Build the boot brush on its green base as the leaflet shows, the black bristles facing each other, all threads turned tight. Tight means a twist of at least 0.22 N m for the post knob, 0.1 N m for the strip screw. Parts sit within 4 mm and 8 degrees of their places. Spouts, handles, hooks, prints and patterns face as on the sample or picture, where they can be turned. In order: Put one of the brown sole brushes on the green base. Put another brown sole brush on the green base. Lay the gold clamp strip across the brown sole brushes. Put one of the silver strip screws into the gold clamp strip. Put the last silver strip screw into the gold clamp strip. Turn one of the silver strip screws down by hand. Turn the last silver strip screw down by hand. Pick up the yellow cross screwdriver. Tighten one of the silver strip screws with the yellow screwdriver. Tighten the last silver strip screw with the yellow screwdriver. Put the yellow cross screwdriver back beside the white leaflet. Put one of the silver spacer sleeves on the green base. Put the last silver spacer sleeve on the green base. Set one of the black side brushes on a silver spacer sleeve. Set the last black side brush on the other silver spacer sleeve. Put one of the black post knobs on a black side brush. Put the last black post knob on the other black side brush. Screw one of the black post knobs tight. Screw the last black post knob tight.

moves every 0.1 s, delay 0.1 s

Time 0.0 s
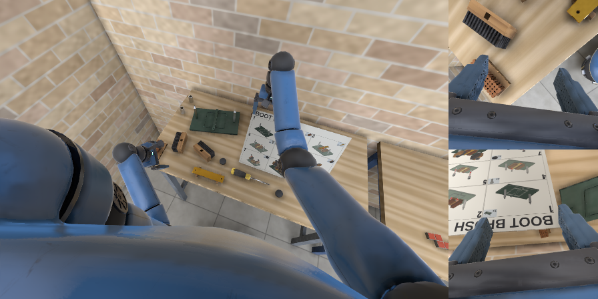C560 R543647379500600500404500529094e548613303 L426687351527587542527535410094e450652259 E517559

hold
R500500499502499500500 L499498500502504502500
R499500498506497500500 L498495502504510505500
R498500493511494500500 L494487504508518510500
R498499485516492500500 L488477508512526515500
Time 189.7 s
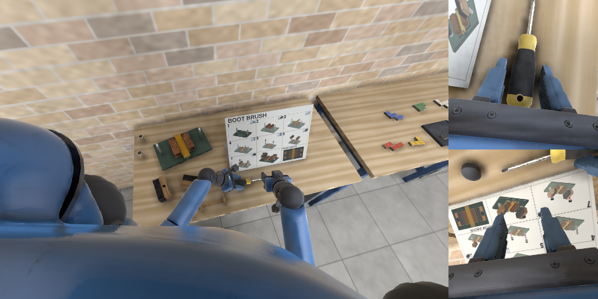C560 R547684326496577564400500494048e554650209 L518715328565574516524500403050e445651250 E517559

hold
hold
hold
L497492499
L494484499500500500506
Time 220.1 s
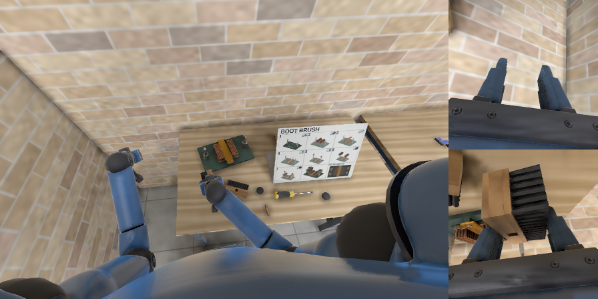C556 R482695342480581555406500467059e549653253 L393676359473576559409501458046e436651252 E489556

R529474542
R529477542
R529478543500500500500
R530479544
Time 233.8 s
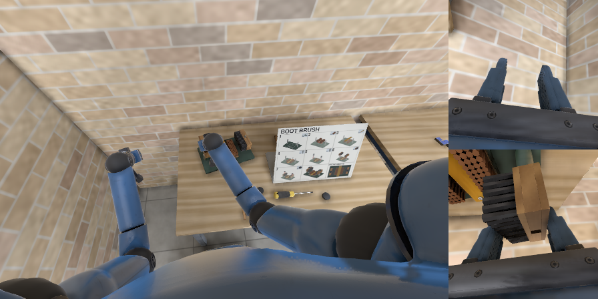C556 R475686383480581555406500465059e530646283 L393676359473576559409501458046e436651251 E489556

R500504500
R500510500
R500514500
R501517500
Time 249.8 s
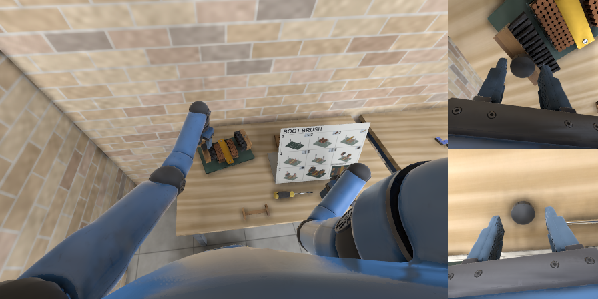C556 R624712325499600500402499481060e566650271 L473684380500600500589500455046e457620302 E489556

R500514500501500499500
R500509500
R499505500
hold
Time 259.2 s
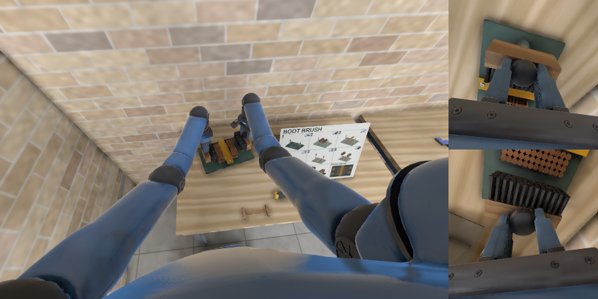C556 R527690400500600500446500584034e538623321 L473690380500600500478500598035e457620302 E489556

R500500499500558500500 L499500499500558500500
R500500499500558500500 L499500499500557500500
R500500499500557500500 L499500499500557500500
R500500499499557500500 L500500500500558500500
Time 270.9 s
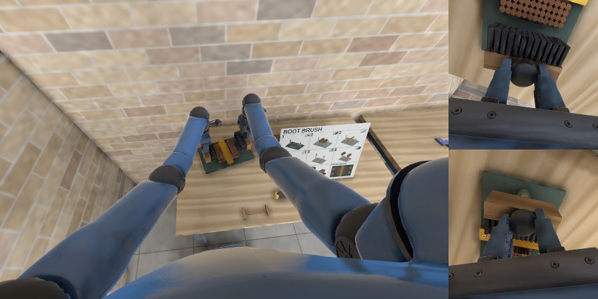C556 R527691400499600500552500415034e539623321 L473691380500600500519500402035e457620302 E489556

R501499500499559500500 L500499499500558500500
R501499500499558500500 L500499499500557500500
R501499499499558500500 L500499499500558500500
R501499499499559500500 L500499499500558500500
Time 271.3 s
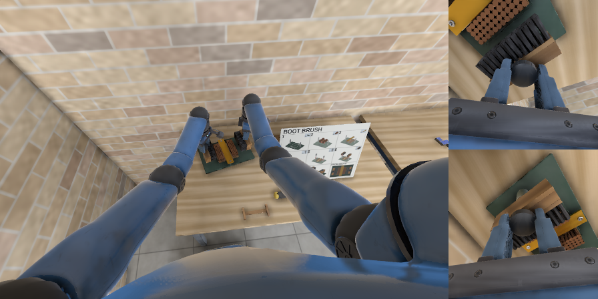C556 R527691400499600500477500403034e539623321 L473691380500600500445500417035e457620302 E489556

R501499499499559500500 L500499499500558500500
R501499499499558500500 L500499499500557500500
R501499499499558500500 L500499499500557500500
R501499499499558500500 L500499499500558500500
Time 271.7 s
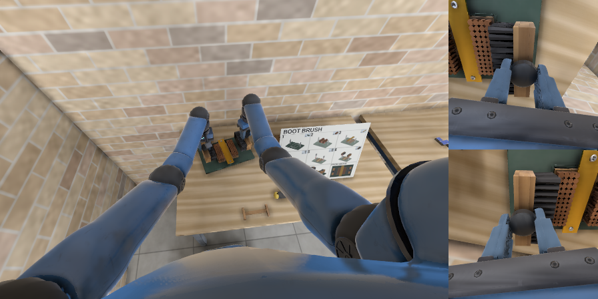C556 R527691400500600501410500457034e538623320 L473691380500600500400500490035e457620302 E489556

R501499499499558500500 L500499499500558500500
R500499499499558500500 L500499499500557500500
R500499499500558500500 L500499499500558500500
R500499499500557500500 L500499499500558500500
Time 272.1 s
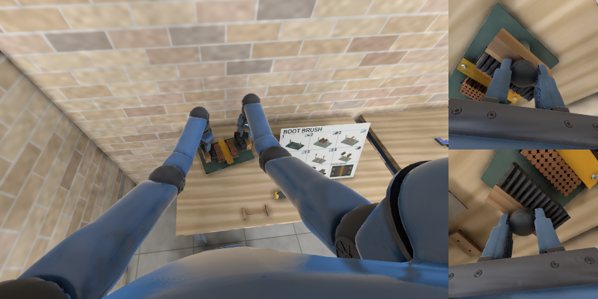C556 R527691400500600500415500553034e538623321 L473691380500600500438500578035e457620302 E489556

R500499499500557500500 L500500499500558500500
R500499499500558500500 L500500499500557500500
R500499499500558500500 L500500499500557500500
R500499499500557500500 L500500499500558500500
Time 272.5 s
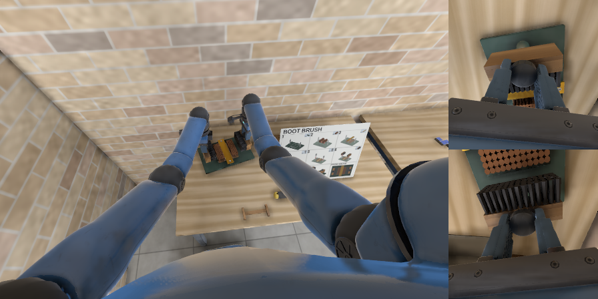C556 R527691400500600500487500599034e538623321 L473691380500600500521500598035e457620302 E489556

R500499499500558500500 L500500499500558500500
R500499499500558500500 L500500499500558500500
R500499500499558500500 L500500499500558500500
R500499500499554500511 L500500499500553500510
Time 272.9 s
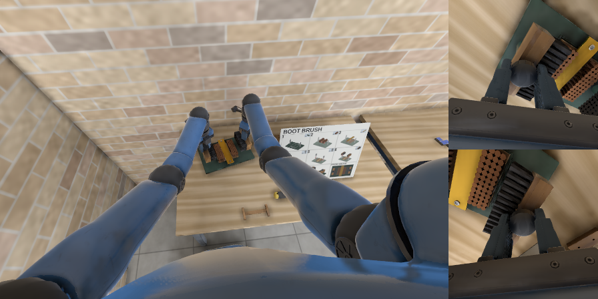C556 R527691400500600500568500573034e538622321 L473691380500600500589500545035e457620302 E489556

R500499500500533500500 L500500500500533500500
R500499500500511500500
L500499499500502500500
hold
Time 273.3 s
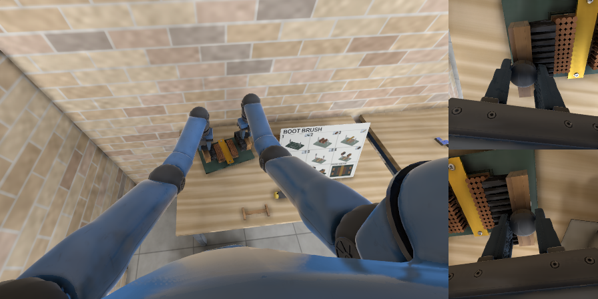C556 R527691400500600499592500540038e538622321 L473691380500600500600500506035e457619303 E489556

L500500500
hold
hold
hold
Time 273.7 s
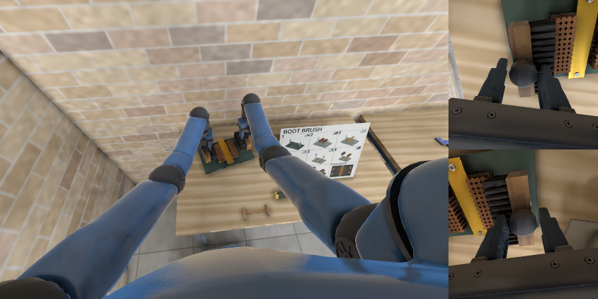C556 R527691400500600499592500540045e538622321 L473691380500600500600500506045e457619302 E489556

R500500499500476500500 L500499500500475500500
R500500499500451500500 L500499500500450500500
R500500500500443500500 L500499500500443500500
R500499500500442500500 L500500499500443500500
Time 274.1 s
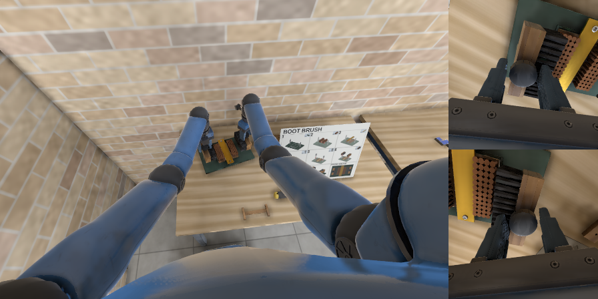C556 R527691400500600499554500584045e538622321 L473691380500600500579500561045e457619303 E489556

R500499500500443501500 L500500499500443500500
R500500500500443501500 L500500500500442500500
R500500500500442500500 L500499500500442500500
R500500500500442500500 L500499500500443500500
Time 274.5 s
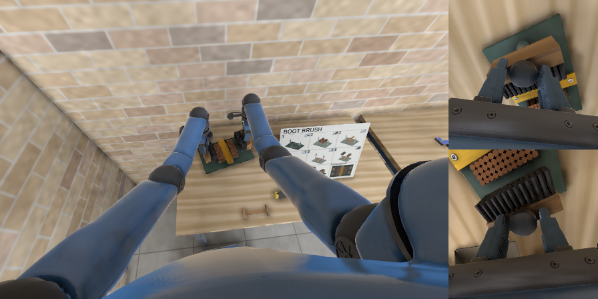C556 R527691400500600500469500595045e538622321 L473691380500600500503500600045e457620302 E489556

R500499499500443500500 L500500499500443500500
R500499499500442500500 L500500499500442500500
R500500500500442501500 L500500500500442500500
R500499500500443501500 L500499500500443500500
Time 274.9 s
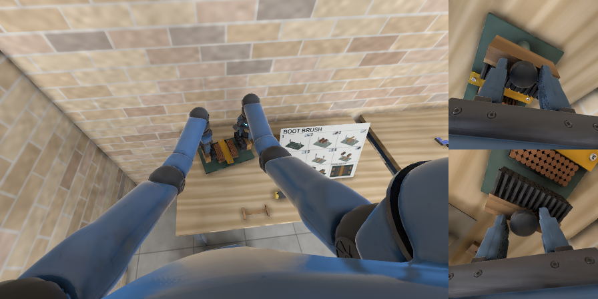C556 R527691400500600500407500536045e538622321 L473691380500600500424500566045e457620302 E489556

R500499500501443500500 L500499500499443500500
R500500500501443500500 L500500500499443500500
R500500500500443500500 L500500500500442500500
R500500499500442500500 L500499499501442500500
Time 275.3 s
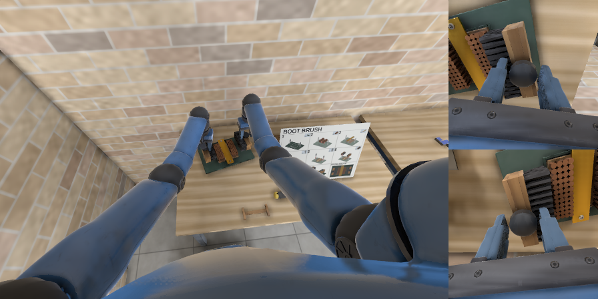C556 R527691400499600500413499451045e538623321 L473691380500600500401500483045e457619303 E489556

R500499499500442500500 L500499499500442500500
R500499499500443500500 L500500499500443500500
R500499500500442500500 L500500500500443500500
R500500500500442500500 L500500500500443500500
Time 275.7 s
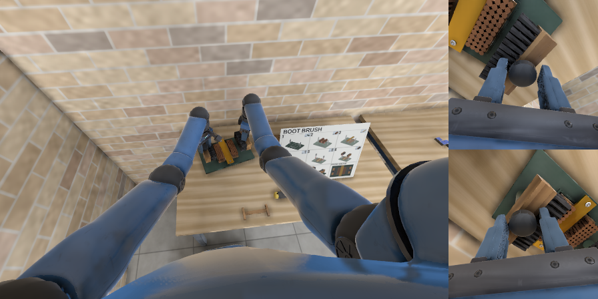C556 R527691400499600499484499401045e538622321 L473691380500600500450500413045e457620303 E489556

R500500500501443500500 L500499500500442500500
R500500500501443500500 L500500500500442500500
R500500500500443500500 L500500500500443500500
R500499500500442500500 L500499500500443500500
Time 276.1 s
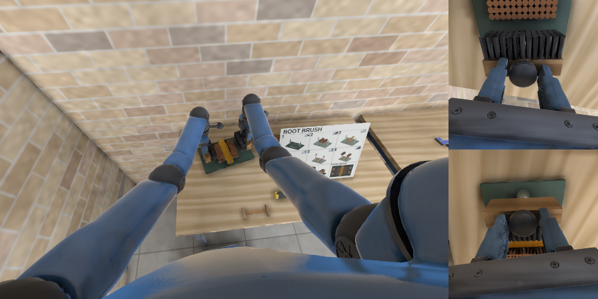C556 R527691400500600500566500424045e538622321 L473691380500600500536500407045e457619303 E489556

R500499499500442500500 L500499500500442500500
R500500499500446500460 L500499500500446500460
R500500500500468500460 L500500499500467500460
R500499500500489500460 L500500499500489500460
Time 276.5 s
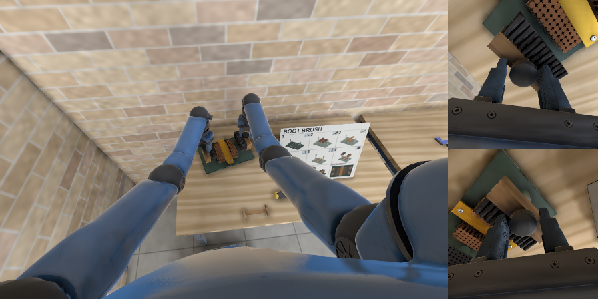C556 R527691400500600499599500485045e538622321 L473691380500600500588499452045e457619303 E489556

L500500500500499500460
R500500499500500501460
R500500499500500500490
R500500499500504500490 L500499500500504500500
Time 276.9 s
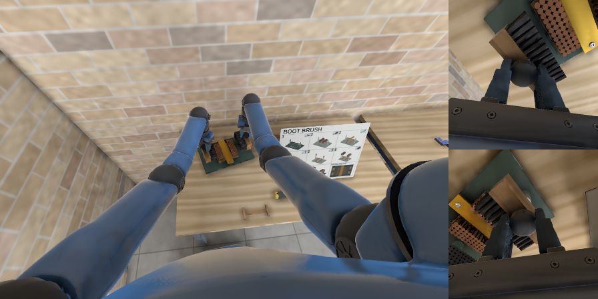C556 R527691400500600500599500489034e538622322 L473691380500600500589499455035e457619303 E489556

R500500499500525500490 L500499500500524500500
R500500499500547500500 L500499500501546500500
R500500499500556500500 L500500500501556500500
R500500499500557500500 L500500500500558500500
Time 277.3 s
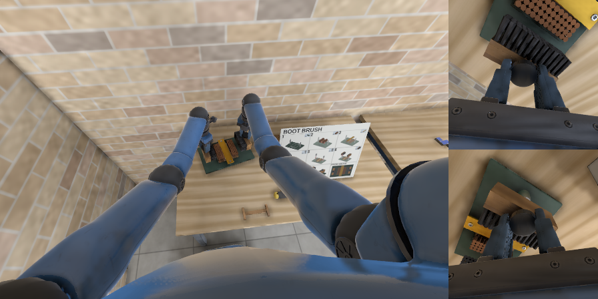C556 R527691400500600500576500435034e538622321 L473691380500600500549500413035e457620302 E489556

R500500499500557500500 L500500500500558500500
R500500499500558500500 L500500500500558500500
R500500499500558500500 L500500499500557500500
R500500499500558500500 L500500499500557500500
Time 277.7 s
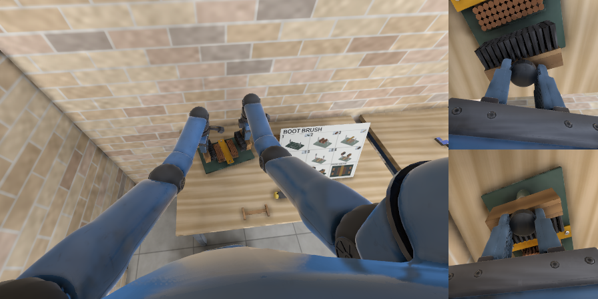C556 R527691400500600500498500400034e538623321 L473691380500600500464500407035e457619303 E489556

R500500500500558500500 L500500499500558500500
R500500500500558500500 L500500499500558500500
R500500500500558500500 L500500499500558500500
R501500500500557500500 L500500499500558500500
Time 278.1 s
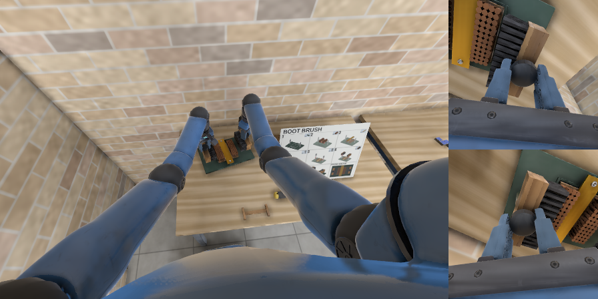C556 R527691400500600500421500439034e538623321 L473691380500600500405500469035e457619303 E489556

R501500500499557500500 L500500499500558500500
R501500500499558500500 L500500499500558499500
R500500500500558500500 L500500499500557500500
R500500500500558500500 L500500499500557500500
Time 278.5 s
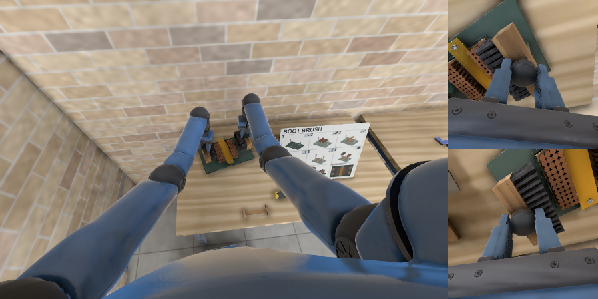C556 R527691400500600500402500522034e538623321 L473691380500600500416500554035e457619303 E489556

R501500500500558500500 L499500499500558500500
R501500500500557500500 L499500499500558500500
R501500500500557500500 L499500499500557500500
R501500499500558500500 L499500499500557500500
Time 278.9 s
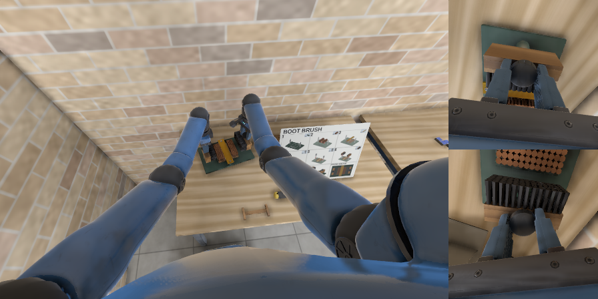C556 R527691400500600500455500589034e538623321 L473691380500600500488500599035e457620302 E489556

R501500499499558500500 L499500499500558500500
R501500499499558500500 L499500499500558500500
R501500499499558500500 L499500499500557500500
R501500499499557500500 L499500500500557500500
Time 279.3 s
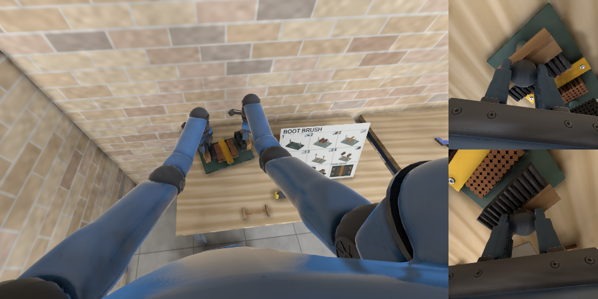C556 R527691400500600500541500591034e538623321 L473691380500600500569499572035e457620302 E489556

R501500499499558500500 L499500500500558500500
R500500499499554500511 L499500500500554501510
R500500499499533500500 L499500500500533501500
R500500499499511500500 L500500500500511500500
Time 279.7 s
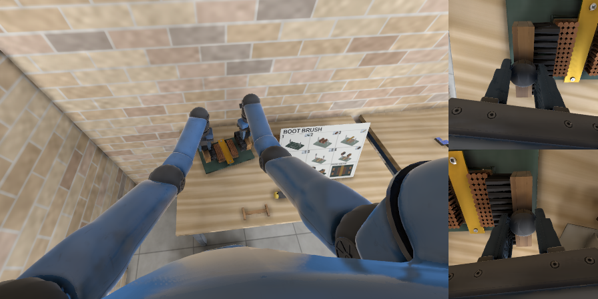C556 R527691400500600500590500543034e538623321 L473691380500600500599500510035e457620302 E489556

hold
L500499500
hold
hold
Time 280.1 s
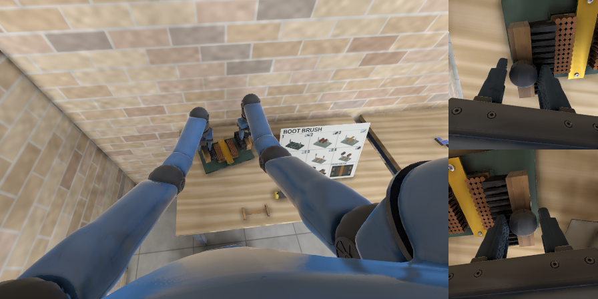C556 R527691400500600499592500540045e538622321 L473691380500600500600500506045e457620302 E489556

hold
R500500500500476500500 L500500499500476500500
R500500500500452500500 L500500499500452500500
R500500500500445500500 L500500500500445500500
R500500499500445501500 L500499500500445500500
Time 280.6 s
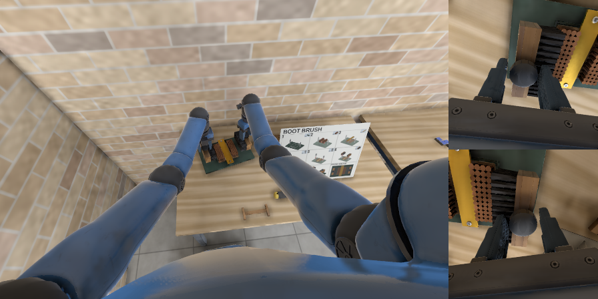C556 R527691400500600499564500577045e538622322 L473691380500600500586500550045e457620302 E489556

R500499499500444501500 L500499500500445500500
R501499500500444500500 L500500499500444500500
R500500500500444500500 L500500499500444500500
R500500500500444500500 L500500500500444500500
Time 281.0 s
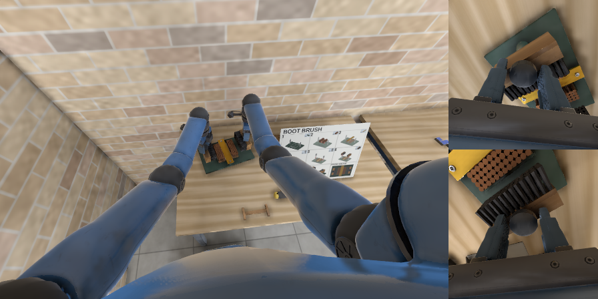C556 R527691400500600500484500599045e538622321 L473691380500600500519500598045e457620302 E489556

R500500500500445500500 L500499500500444500500
R500499500500445501500 L500499500500444500500
R500499499500444501500 L500500499500445500500
R500500499501444500500 L500500500500445500500
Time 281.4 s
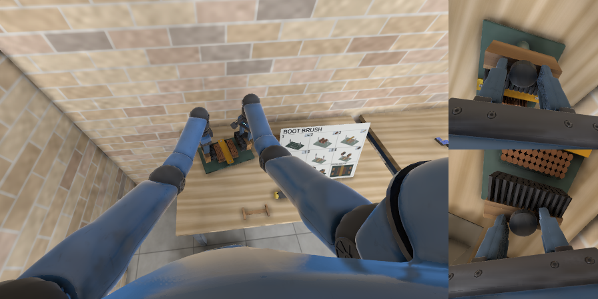C556 R527691400500600500415500553045e539622321 L473691380500600500438500578045e457620302 E489556

R500500500501444500500 L500500500500444500500
R500499500500444500500 L500499500500444500500
R500499500500444500500 L500499499500444500500
R500499500500445500500 L500500499500444499500
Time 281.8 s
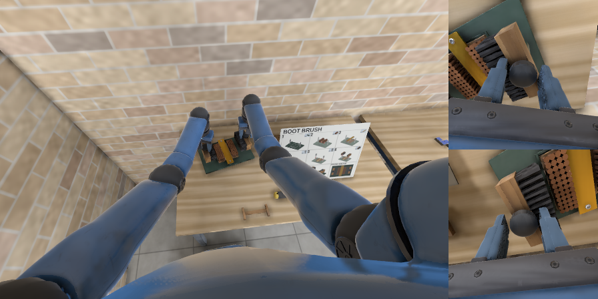C556 R527691400500600500405500470045e538623321 L473691380499600500400499505045e457619303 E489556

R500500500500444500500 L500500500500444499500
R500500500500448500460 L500500500500449500460
R500499499500468500460 L500499500500468500460
R500499499500489500460 L500499499500489500460
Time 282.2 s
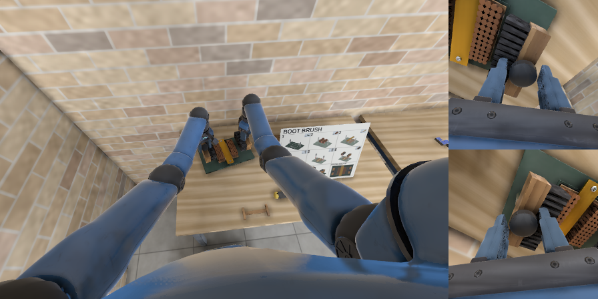C556 R527691400499600500454499411045e539622321 L473691380500600500426500433044e457619303 E489556

R500500499500499500460 L500500499500499500462
R500500500
hold
R500500500500504500500 L500500499500504500500
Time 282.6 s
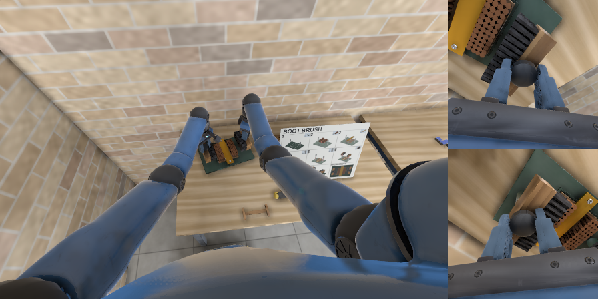C556 R527691400499600500457499410035e538622321 L473691380500600500429500430035e457619303 E489556

R500500500500521500500 L500500499500521500500
R500500500500540500500 L500500499500540500500
R500500500500548500500 L500500499500548500500
R500500500500549500500 L500500499500550500500
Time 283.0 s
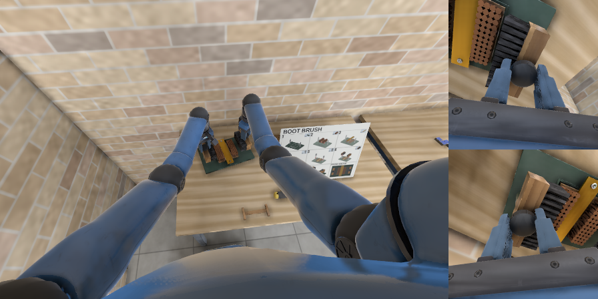C556 R527691400499600500431499428035e538623321 L473691380500600500411500455035e457619303 E489556

R500500500500550500500 L500500499500551500500
R500500500500550500500 L500500499500551500500
R500500500500549500500 L500500499500551500500
R500500500500549500500 L500500499500550500500
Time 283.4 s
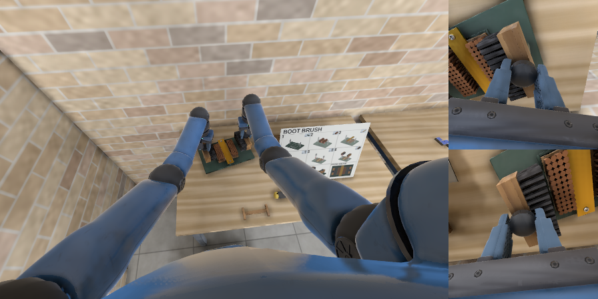C556 R527691400499600500400499496035e538623321 L473691380500600500404500529035e457619303 E489556

R501500500499550500500 L500500499500550500500
R501500500499550500500 L500500499500550500500
R501500500500549499500 L500500499500550500500
R501500500500548499500 L500500499500550500500
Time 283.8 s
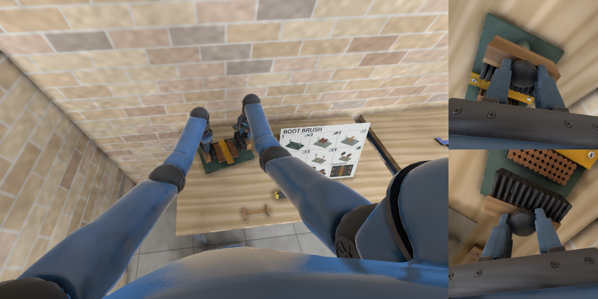C556 R527691400499600500425500566035e539623321 L473691380500600500451500587035e457619303 E489556

R501500500499543499500 L500500499500544500500
R501500500499538500500 L499500499500538500500
R500500499500535500500 L500500499500536500500
R500500499500535500500 L500500499500536500500
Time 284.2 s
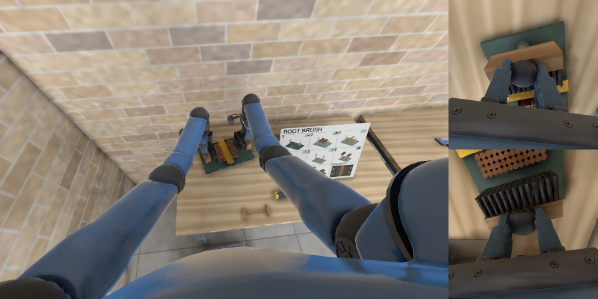C556 R527691400500600499487501599034e538622321 L473691380500600500521500598035e457619302 E489556

R500500499500535500500 L500500499500536500500
R500500500500533500500 L500500499500533500500
R500500500500522500500 L500500499500520500500
L500500499500508500500
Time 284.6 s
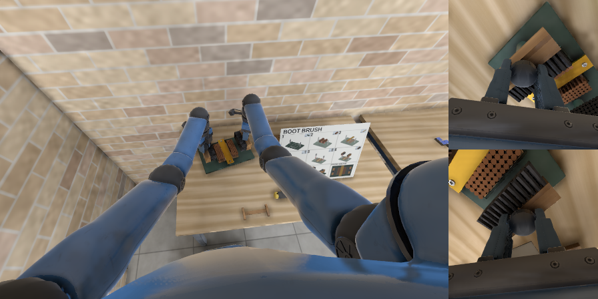C556 R527691400500600500532501595035e539622321 L473691380500600500563500578034e457620302 E489556

hold
hold
R500500500500502500510 L500500499500502500511
hold
hold
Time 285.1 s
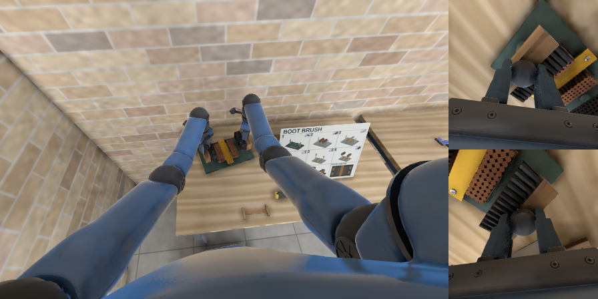C556 R527691400500600500535501594035e538622321 L473691380500600500565500576034e457620302 E489556

hold
hold
L500499500
hold
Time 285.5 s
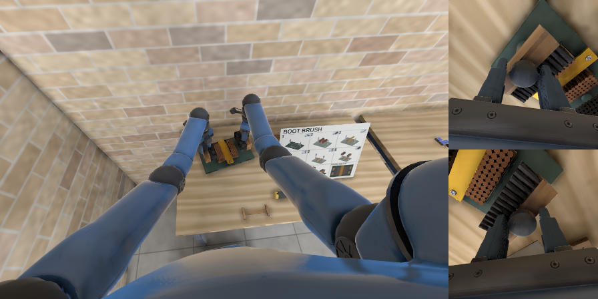C556 R527691400500600500536501593045e538622321 L473692380500600500566500575045e457620302 E489556

hold
hold
R500491499 L500491500
R500482499500499500525 L500483500500499500525
